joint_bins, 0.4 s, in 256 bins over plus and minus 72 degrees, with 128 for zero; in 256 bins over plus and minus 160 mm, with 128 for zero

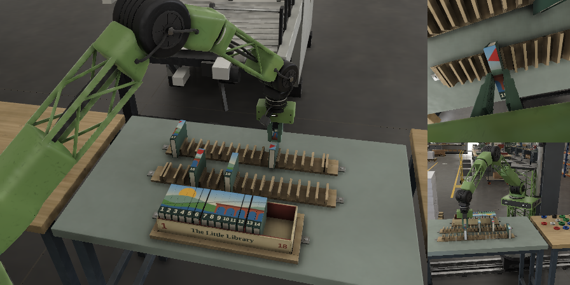R joints 0 52 79 0 49 144, 1009 2 85, 0 0 -100, -58 81 0, 18. Torso joints 640. Base. Camera 199 -758 933, 48 64 -61, 77 -63 -6

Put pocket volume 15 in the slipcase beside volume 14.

128 122 124 128 138 122 23 128 128 128 128
